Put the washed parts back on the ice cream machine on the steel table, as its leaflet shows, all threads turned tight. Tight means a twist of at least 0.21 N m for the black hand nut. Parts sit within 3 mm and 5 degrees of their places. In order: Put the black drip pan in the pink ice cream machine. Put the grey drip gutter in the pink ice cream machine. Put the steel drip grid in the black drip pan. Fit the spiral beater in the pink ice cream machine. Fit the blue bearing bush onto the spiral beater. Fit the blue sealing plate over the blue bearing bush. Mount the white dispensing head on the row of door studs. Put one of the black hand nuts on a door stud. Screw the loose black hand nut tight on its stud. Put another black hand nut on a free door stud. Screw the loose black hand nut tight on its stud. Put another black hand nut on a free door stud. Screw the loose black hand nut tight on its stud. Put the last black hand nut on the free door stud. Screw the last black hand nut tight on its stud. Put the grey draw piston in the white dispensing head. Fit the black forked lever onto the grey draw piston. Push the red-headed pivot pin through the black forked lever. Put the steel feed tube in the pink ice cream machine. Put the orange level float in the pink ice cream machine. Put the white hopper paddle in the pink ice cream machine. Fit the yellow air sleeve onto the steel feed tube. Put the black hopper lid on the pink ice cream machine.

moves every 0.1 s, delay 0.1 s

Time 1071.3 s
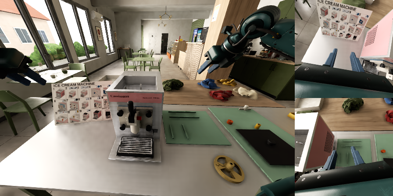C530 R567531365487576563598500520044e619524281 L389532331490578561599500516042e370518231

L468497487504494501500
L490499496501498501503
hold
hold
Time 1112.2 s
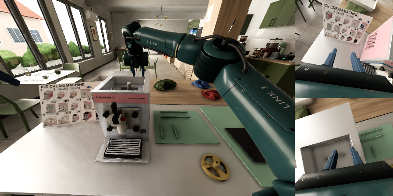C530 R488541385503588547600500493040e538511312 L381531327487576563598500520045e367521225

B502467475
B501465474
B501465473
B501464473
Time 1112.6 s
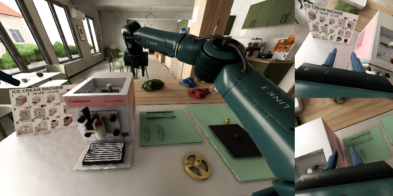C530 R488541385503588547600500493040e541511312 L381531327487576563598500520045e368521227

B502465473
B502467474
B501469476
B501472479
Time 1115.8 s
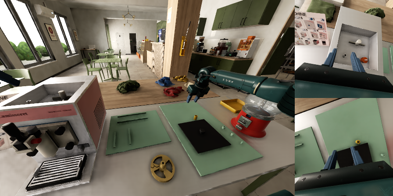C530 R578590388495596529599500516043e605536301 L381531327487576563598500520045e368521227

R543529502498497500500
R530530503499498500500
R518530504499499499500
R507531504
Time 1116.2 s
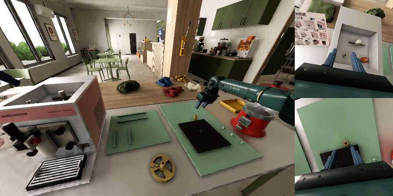C530 R592603389494596526598501519043e605542302 L381531327487576563598500520045e368521227

R501530504
R500519502500500500500
hold
hold
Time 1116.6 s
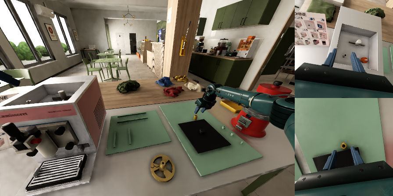C530 R593612390495596526598500520043e603545303 L381531327487576563598500520045e368521227

hold
hold
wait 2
R499511502
R499521503
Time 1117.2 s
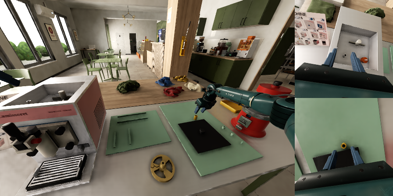C530 R593612391495596526598500520043e603546304 L381531327487576563598500520045e368521227

R498524504
R498520504
R499516503
R500512503
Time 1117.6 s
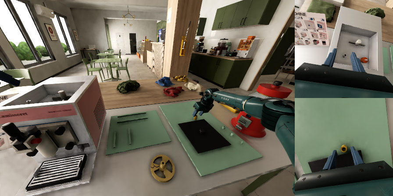C530 R592622392495597526598500520043e600551306 L381531327487576563598500520045e368521227

R500511503
R499510502
R499506501
R500502501
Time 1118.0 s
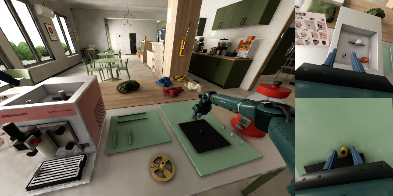C530 R592626393495597526598500520043e597553307 L381531327487576563598500520045e368521227

hold
hold
R500500500500500500460
R500500500500500500460
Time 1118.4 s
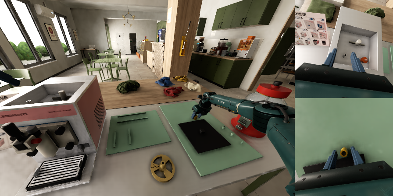C530 R592626393495596526598500520040e597553307 L381531327487576563598500520045e368521227

R500500500500500500460
hold
hold
hold
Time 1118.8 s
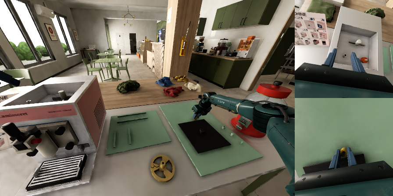C530 R592626393495596526598500520020e597553307 L381531327487576563598500520045e368521227

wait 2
R500489500
R500478500
R499473499e506483497
R495473499
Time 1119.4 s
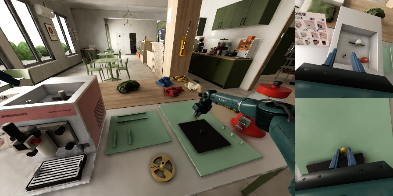C530 R592620393495596526598500520020e599549306 L381531327487576563598500520045e368521227

R482467499500501500500
R469462497500503500500
R462458496500504500500
R460459496500504500500
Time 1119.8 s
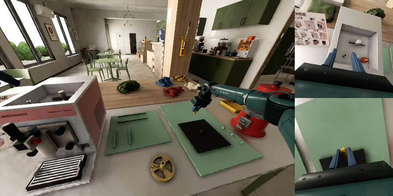C530 R582605392495596526599500517020e600540306 L381531327487576563598500520045e368521227

R460460497499504500500
R460459497499503500500
R459459496500503500500
R459459496500504500500
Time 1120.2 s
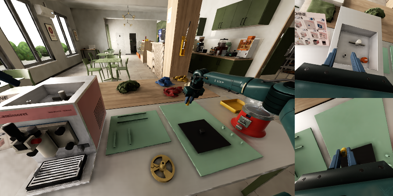C530 R565587391497596526599500511020e595532308 L381531327487576563598500521045e368521227

R460459496500504500500
R460459497500504501500e475477508
R460459497499504501500
R460459496499503500500
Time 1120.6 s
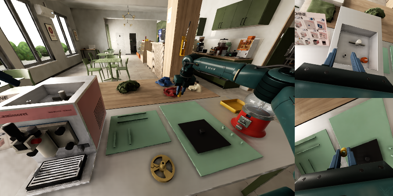C530 R547569389498596526600501505020e584523311 L381531327487576563598500521045e368521227

R460460496500503500500
R460460496500504500500
R460459497500504500500
R460460497500503500500
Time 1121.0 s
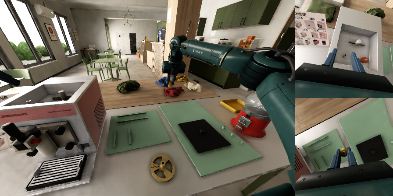C530 R527548387499597526600501499020e568514313 L381531327487576563598500521045e368521227

R461461497500503500500
R463462497501503499500
R476476498501502499500
hold
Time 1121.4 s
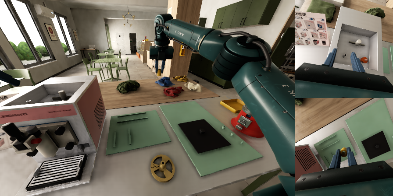C530 R513534386501597526600500495020e547509312 L381531327487576563598500521045e368521227

R501500501
hold
hold
B499503503
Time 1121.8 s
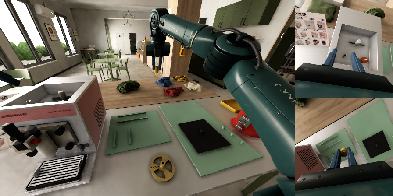C530 R512534386501597526600500495020e547509312 L381531327487576563598500520045e368521227

B498507509
B497512516
B495517523
B493521529
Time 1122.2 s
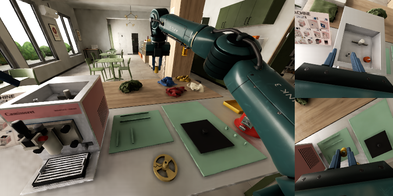C530 R512534386501597526600501495020e545509312 L381531327487576563598500521045e367521225

B492525535
B491529540
B490531543
B489533545
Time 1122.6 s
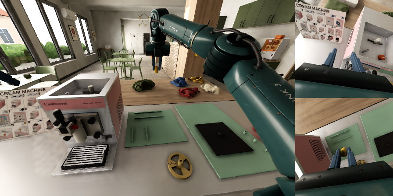C530 R512534386501597526600500495020e544509312 L381531327487576563598500520045e367521224

B489535548
B488536549
B488536550
B489534548
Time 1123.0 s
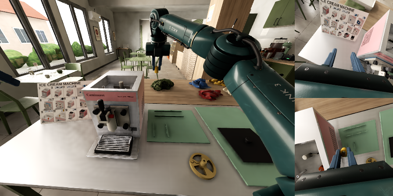C530 R512534386501597526600500495020e543509312 L381531327487576563598500520045e367521223

B489533547
B490531543
B491529539
B492526535
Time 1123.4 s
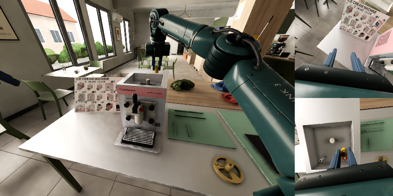C530 R512534386501597526600500495020e544509312 L381531327487576563598500520045e367521224

B493522531
B495517524
B496512517
B498508510
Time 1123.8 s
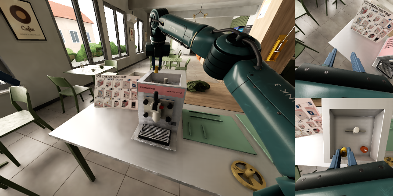C530 R512534386501597526600500495020e547509312 L381531327487576563598500520045e369521227

hold
hold
hold
hold
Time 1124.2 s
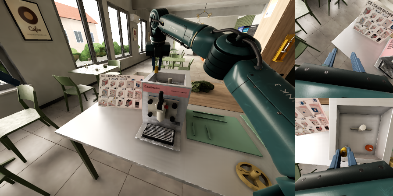C530 R512534386501597526600500495020e547509312 L381531327487576563598500520045e368521227

hold
hold
hold
R501502500
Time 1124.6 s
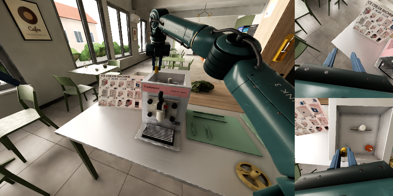C530 R512534386501597526600500495020e547509312 L381531327487576563598500520045e368521227

R502512499500501500500
R504521499499502500500
R504516499
R502506500
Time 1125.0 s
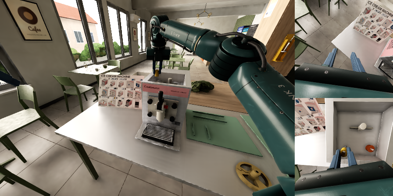C530 R514540386502597525600500493020e552511313 L381531327487576563598500520045e368521227

hold
hold
hold
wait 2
R500500500503500500500
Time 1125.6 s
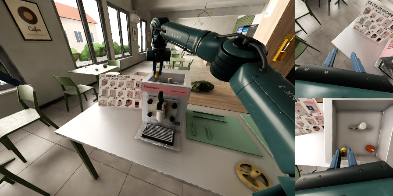C530 R514540386501597525600500493020e553511313 L381531327487576563598500520045e368521227

R500502499507500500500
R500503498509500500500
R500503498509500500500
R500503498509500500500
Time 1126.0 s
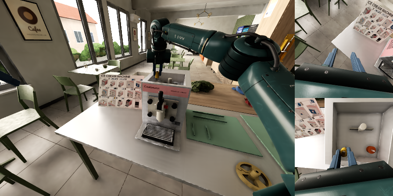C530 R513541385502594535600501493020e562510312 L381531327487576563598500520045e368521227

R500503498509500499500
R500503498509500499500
R500502498510500500500
R500502498510500500500
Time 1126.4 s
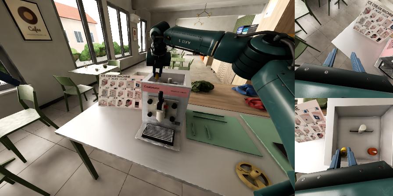C530 R513542384503588548600501493020e569509310 L381531327487576563598500520045e368521227

R500503498509500499500
R499503498509500499500
R499502498509500500500
R500502498509500500500
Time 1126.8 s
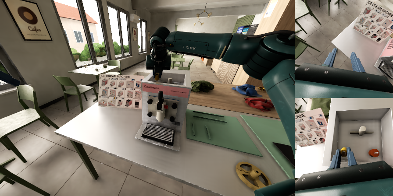C530 R513543383503578562600501493020e574508309 L381531327487576563598500520045e368521227

R501502498509500499500
R500502497510500499500
R500503498509500500500
R500504499
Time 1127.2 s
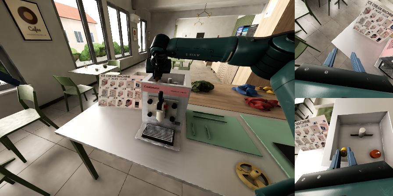C530 R513544382504570572600501493020e577508308 L381531327487576563598500520045e368521227

R500504501
R500503504500500499500
R500501505499500499500
R500500504494500500500
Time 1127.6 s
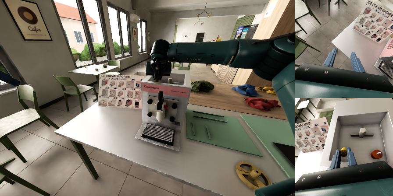C530 R513545384505568573600501493020e577509308 L381531327487576563598500520045e368521227

R501500503489500501500
R500500503486500501500
R500500502485500501500
R500500502485500501500
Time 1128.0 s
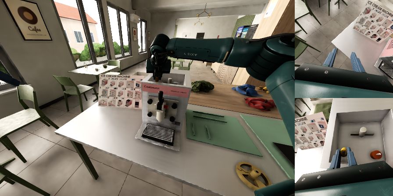C530 R513545385503581558600501493020e572510310 L381531327487576563598500520045e368521227

R500501502486500501500
R500501502486500501500
R500501502487500501500
R500502502487500501500
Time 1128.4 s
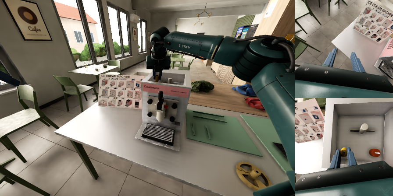C530 R514546386502592539600501493020e564511313 L381531327487576563598500521045e368521227

R500504501487500500500
R500505500491500500500
R500505500
R501506500
